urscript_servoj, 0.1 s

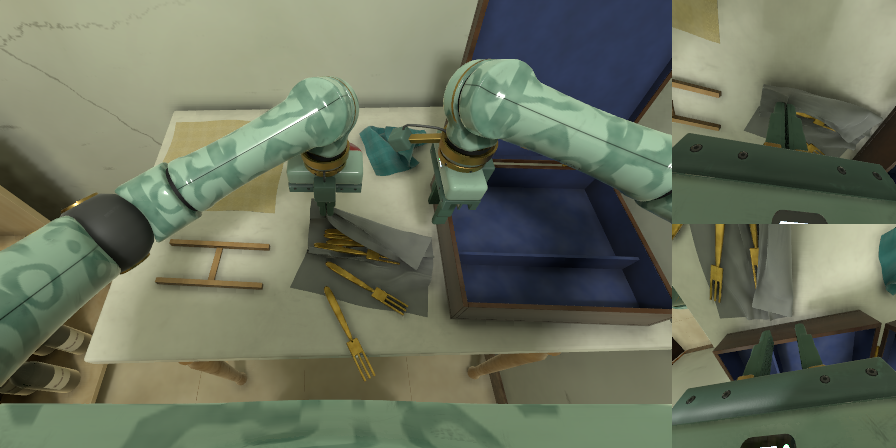R joints 67 39 -69 110 112 -123 18, 437 -167 129, -1 0 -100, 100 -1 -1, 30. L joints 59 8 -63 87 99 -133 112, 463 17 92, 0 1 -100, -1 -100 -1, 2. Torso joints 344. Base. Head 0 58. Camera 133 0 566, 53 0 -85, 0 -100 0
servoj([1.1714, 0.6749, -1.2088, 1.9144, 1.9473, -2.1382, 0.3137]) # right
rq_move(186) # right
servoj([1.0378, 0.1438, -1.0954, 1.5128, 1.7350, -2.3154, 1.9577]) # left
rq_move(251) # left
set_torso([0.344])
set_base([0.000, 0.000, 0.0000])
set_head([0.0007, 1.0125])

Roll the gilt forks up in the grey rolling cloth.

servoj([1.0558, 0.1282, -1.0812, 1.4640, 1.7174, -2.3028, 1.9226]) # left
rq_move(248) # left
